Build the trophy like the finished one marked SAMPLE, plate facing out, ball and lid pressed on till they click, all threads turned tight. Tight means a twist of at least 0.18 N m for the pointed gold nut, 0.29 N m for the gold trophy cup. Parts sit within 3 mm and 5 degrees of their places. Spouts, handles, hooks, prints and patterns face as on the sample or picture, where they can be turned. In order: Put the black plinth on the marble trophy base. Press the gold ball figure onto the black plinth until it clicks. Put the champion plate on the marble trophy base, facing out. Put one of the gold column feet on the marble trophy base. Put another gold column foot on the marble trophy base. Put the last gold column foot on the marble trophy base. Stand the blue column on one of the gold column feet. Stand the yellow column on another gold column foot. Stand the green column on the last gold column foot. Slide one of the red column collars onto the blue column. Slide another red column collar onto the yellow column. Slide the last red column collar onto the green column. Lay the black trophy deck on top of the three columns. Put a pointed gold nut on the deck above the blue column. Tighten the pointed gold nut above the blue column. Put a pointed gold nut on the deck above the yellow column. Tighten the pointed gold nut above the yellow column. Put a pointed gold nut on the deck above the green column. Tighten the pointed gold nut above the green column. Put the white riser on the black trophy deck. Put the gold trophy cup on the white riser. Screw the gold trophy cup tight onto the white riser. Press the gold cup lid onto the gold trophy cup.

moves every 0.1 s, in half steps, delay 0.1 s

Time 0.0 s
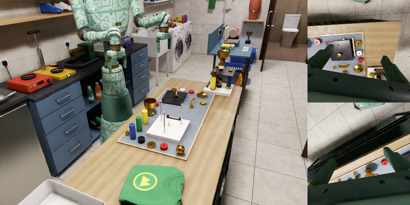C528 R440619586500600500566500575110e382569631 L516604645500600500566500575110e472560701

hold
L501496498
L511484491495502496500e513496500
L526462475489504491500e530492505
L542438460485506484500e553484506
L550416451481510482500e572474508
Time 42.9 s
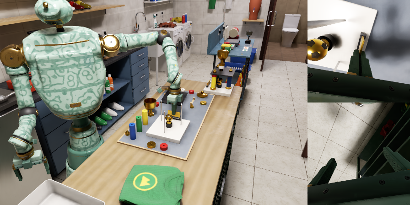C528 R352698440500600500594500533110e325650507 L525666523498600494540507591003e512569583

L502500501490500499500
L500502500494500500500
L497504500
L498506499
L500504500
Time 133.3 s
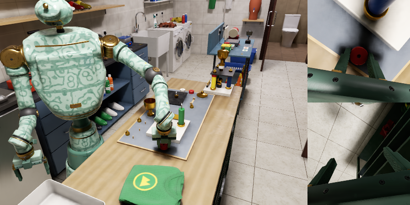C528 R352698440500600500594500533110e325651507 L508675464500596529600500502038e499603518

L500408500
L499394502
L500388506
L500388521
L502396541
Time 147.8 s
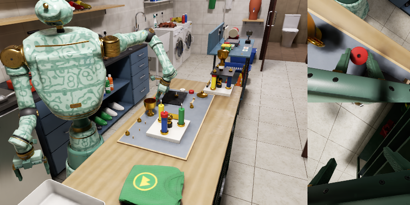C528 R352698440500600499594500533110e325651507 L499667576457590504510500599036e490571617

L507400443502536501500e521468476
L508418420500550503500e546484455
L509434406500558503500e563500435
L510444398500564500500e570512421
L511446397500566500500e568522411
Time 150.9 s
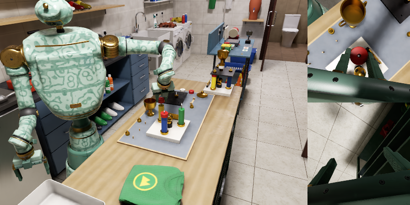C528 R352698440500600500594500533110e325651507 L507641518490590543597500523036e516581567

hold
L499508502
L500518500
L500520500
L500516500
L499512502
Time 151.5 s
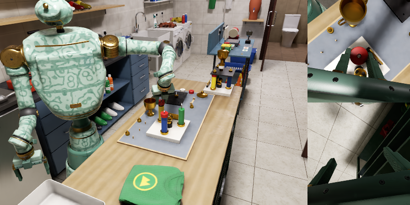C528 R352698440500600500594500533110e325651507 L507645518490590543597500523036e516582566

L499510502
L500506500
L500502500
hold
hold
L500500500
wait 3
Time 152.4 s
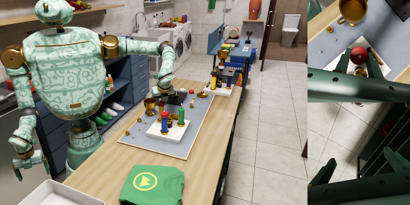C528 R352698440500600499594500533110e325651507 L507646518490590543597500523036e516582566

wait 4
L500500500500500500513
hold
hold
hold
L499494502
L499478502
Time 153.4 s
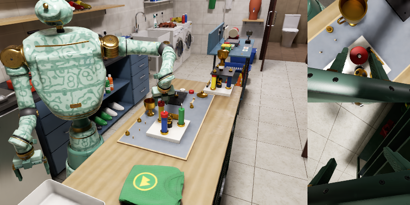C528 R352698440500600500594500533110e325651507 L507646518490590543597500523049e516582566

L500456503
L505426512500502500500
L515412529500504500505
L533436560500510500500
L550474590500516500500
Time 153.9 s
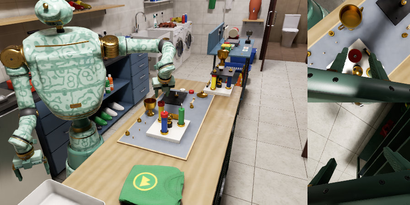C528 R352698440500600500594500533110e325651507 L509630522491590542598500520054e515575574

L560504606502518501500
L561518607502518501500
L561524607500518500500e463474584
L561524607500518500500e461486577
L561526607500520500500e460494569
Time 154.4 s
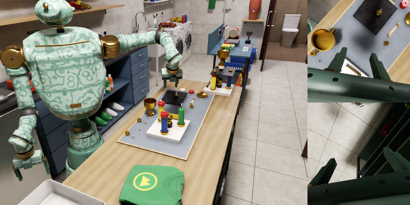C528 R352698440500600500594500533110e325651507 L525633550498590543600501504054e506567597

L561526607501520498500e458498564
L561526607501520498500e459504557
L560524606500518500500e460516553
L561524604498518499500
L561526604500520497500
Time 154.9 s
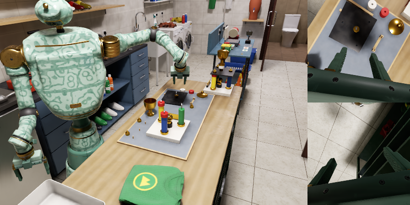C528 R352698440500600500594500533110e325651507 L541640578505590543599501488054e496570611

L561526604501520498500e466526534
L561524604501520498500e472534526
L563524606501518498500e479536519
L561526604498518499500e484532513
L558538599498518499500e495538503
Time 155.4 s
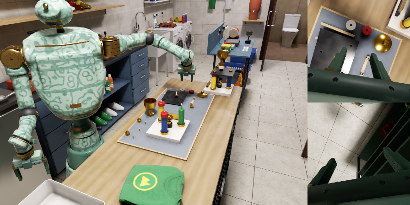C528 R352698440500600499594500533110e325652507 L557648606512590542596501471054e489578617

Re501498498 L551552585501516498500e504540493
L536568557501512498500e511540483
L521574528e511536481
L509558508500502497500
L504536498
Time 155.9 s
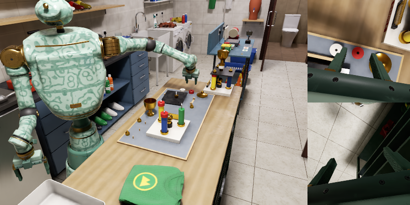C528 R352698440500600499594500533110e325651507 L566662623516590540592501461054e491587615

L501516498
hold
hold
hold
hold
L500514500
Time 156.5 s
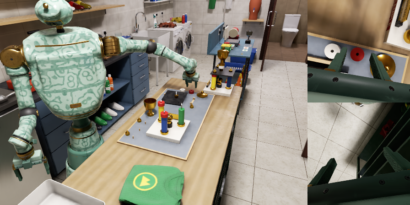C528 R352698440500600499594500533110e325651507 L567667623517590540592500461054e492589613

L500530500
L501538498
L501538498
L500534500
L500524500
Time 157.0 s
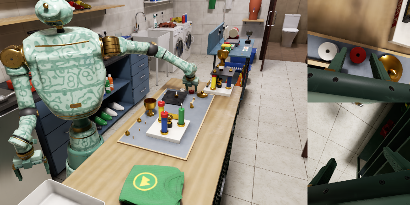C528 R352698440500600499594500533110e325651507 L567676623517590540592500461054e494592610

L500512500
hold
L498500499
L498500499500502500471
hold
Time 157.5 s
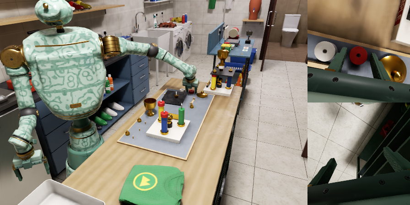C528 R352698440500600499594500533110e325651507 L567678622517590540592500461054e494594609

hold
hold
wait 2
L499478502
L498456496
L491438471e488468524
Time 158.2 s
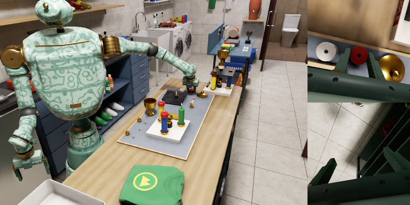C528 R353698440500600499594500533110e325651507 L567675623517590540592500461038e494593610

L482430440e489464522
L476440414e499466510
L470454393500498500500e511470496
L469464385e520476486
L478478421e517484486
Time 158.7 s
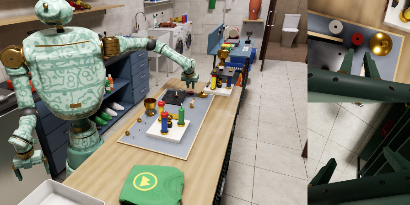C528 R352698440500600499594500533110e325651507 L561660602518590540592499461025e492584614

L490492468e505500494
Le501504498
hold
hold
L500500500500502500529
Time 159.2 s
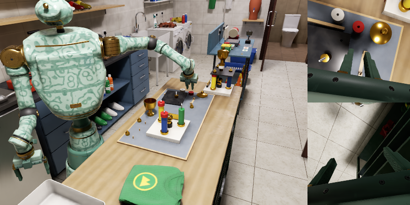C528 R352698440500600499594500533110e325652507 L559659595517590540592500461025e494582612

L502502510500508500500
L506504524500518500500
L512508539500532500500
L514512551500544500500e457518535
L518514560500552500500e455522535
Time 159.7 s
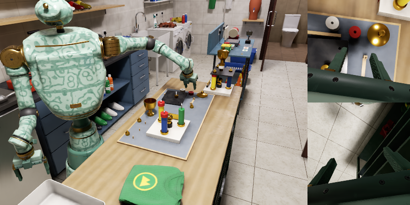C528 R352698440500600500594500533110e325652507 L561660601524590536584500446054e491583615

L518514562500554500500e454520532
L516514555500550500500e464516524
L512516544501540498500e473516516
L508520528501526498500
L502522513500512500500
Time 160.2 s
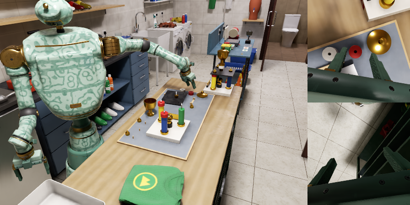C528 R352698440500600499594500533110e325652507 L565665616537590523553500415054e481589622

L502514501
hold
hold
L499498502
L499502502
L499514502
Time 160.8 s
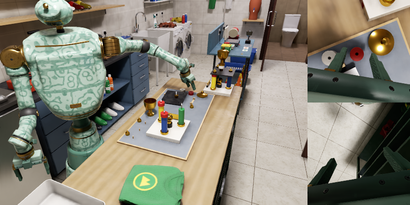C528 R352698440500600499594500533110e325652507 L565667616537590523552500415054e481590622

L500528500500502500500
L500538500
L499540502e503528490
L499534502
L499524502
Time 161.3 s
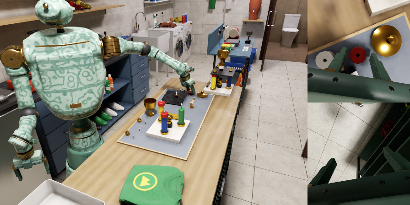C528 R353698440500600499594500533110e325651507 L566676616537590522551500414054e482595620

L498512499
L498504499
hold
L499500502498500499471
hold
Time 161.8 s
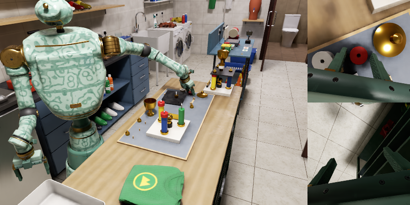C528 R352698440500600499594500533110e325651507 L565678616537590522551500414054e482596619

L500498500
hold
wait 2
L500480500
L498456499
L495428488e493462518
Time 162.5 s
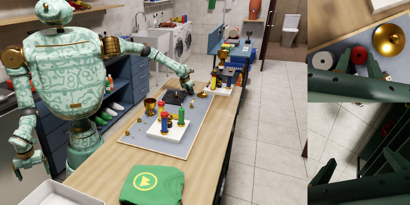C528 R352698440500600499594500533110e325651507 L566677616538590522551499414036e482595620

L492410469e489454519
L482418438e494460513
L474440410e509466502
L471456392e522476493
L468464383e528478482
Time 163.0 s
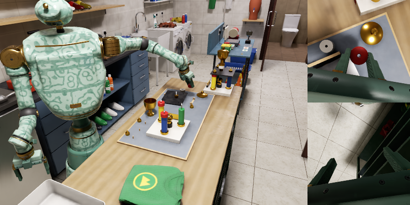C528 R352698440500600499594500533110e325652507 L562658604538590522551499414036e480585623

L468470383e536480476
L468470383e547480466
L466470382e551482459
L466470382e554484452
L467470385e555490444
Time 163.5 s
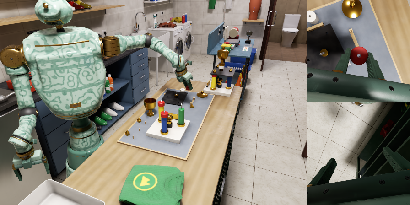C528 R353698440500600499594500533110e325651507 L553649573538590522551499414036e490579617

L468468383e557490436
L467468385e557490427
L467468385e554492418
L468470386
L468470386
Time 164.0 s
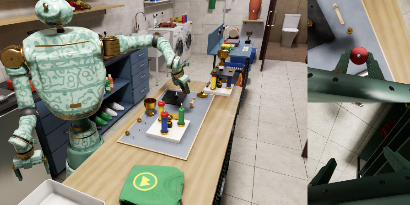C528 R352698440500600499594500533110e325651507 L545641543538590522551500414036e505576599

L467468385
L467470388
L472474400
L476482417500500500500
L484500447
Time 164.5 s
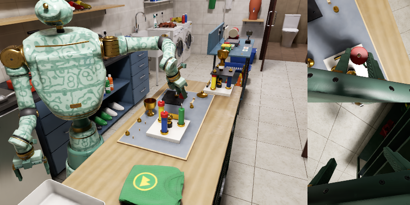C528 R352698440500600499594500533110e325652507 L536633513537590522551500414036e515575573

L494516476
L498516493
hold
L499500502
hold
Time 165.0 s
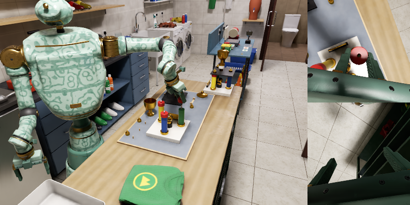C528 R352698440500600499594500533110e325652507 L534635506537590522551500414036e516575566

hold
hold
L502500501
L500500503
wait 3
L500502500
L501506498
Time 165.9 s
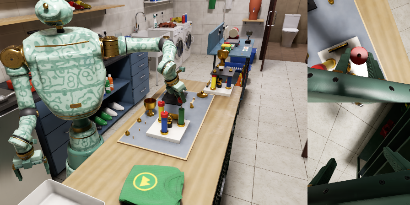C528 R352698440500600500594500533110e325652507 L534635506537590522551500414036e516575566

L503508500
L500508500
L500508500
L500510500
L500510500
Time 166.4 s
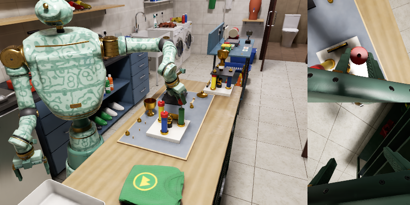C528 R352698440500600499594500533110e325652507 L535638506537590522551500414036e516576565

L499512502
L499512502
L500510500
L500506500
L500508500
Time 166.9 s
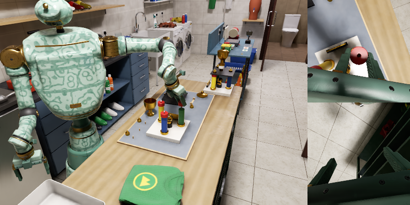C528 R352698440500600499594500533110e325651507 L535640506538590522551500414036e516576565

hold
L500500500500500500500
hold
hold
hold
hold
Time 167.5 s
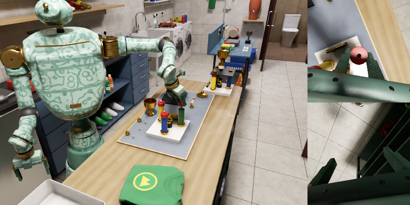C528 R352698440500600499594500533110e325652507 L535640506538590522551500414036e516576565

hold
L500502500
L501504498
L503504500
L503504503
L502504504
hold
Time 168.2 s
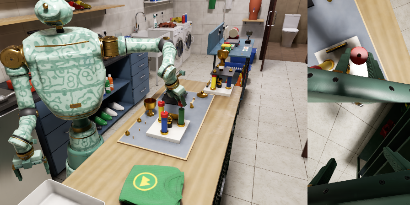C528 R352699440500600500594500533110e325652507 L535640506538590522551500414036e516576565

L497504503
hold
L497504500
hold
L498504499
L500504497
L500504500
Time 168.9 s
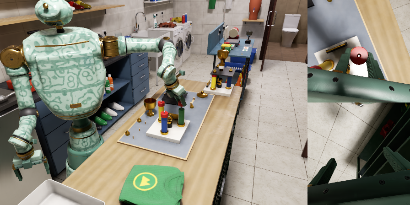C528 R352698440500600499594500533110e325652507 L535640506538590522551499414036e516576565

hold
L500500503
hold
hold
L500510500
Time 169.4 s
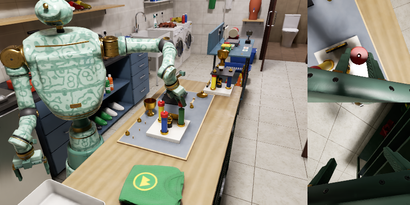C528 R352698440500600499594500533110e325652507 L535641506538590522551500414036e516577565

L500520500
L500522500
L500518500
L499514502
L499512502
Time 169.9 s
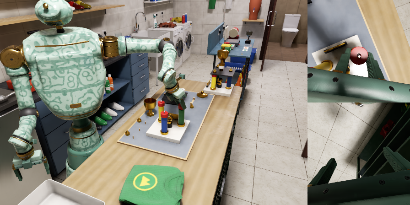C528 R352698440500600500594500533110e325652507 L535645506538590522551500414036e516577564

hold
L500504500
hold
hold
L500500500
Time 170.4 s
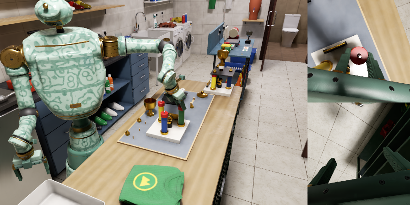C528 R352698440500600499594500533110e325652507 L535646506538590522551500414036e517578564

hold
hold
hold
L500500500500500500513
hold
hold
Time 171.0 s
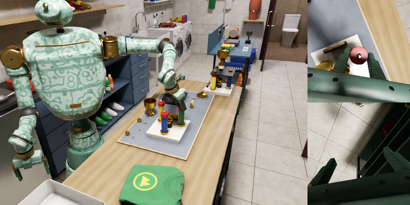C528 R352698440500600499594500533110e325652507 L535646506538590522551500414049e516578564

hold
hold
L499486502
L500466503
L499438510499498502500
L499414520499496502492
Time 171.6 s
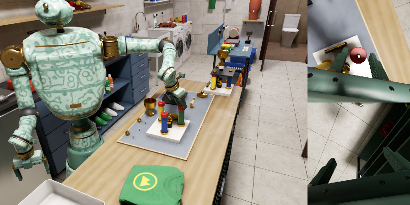C528 R352698440500600500594500533110e325652507 L535639507537590522552500414049e516576566

L500426552500492503500
L502458591499488504500
L502490615498486506500
L501512622498484506500
L500522623498482506500e455504606
